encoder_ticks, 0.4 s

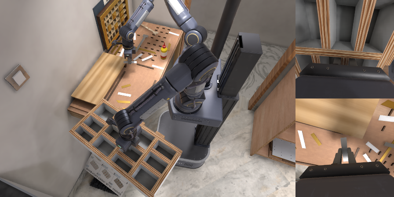R joints 19 48 38 104 -60 58 44, 460 -139 933, 1 0 -100, 16 -99 0, 17. L joints 19 4 -24 109 -16 54 -60, 296 471 1043, 0 0 -100, -43 -90 0, 18. Torso joints 584. Base. Camera 151 770 1879, 12 -55 -83, -98 -19 -2
2261,2593,2485,3229,1370,2711,2551,17,2266,2097,1779,3285,1867,2668,1360,18,584,0,0,2048

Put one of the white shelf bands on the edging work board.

2280,2661,2526,3064,1368,2805,2258,12,2264,2084,1780,3286,1869,2670,1357,0,584,0,0,2048
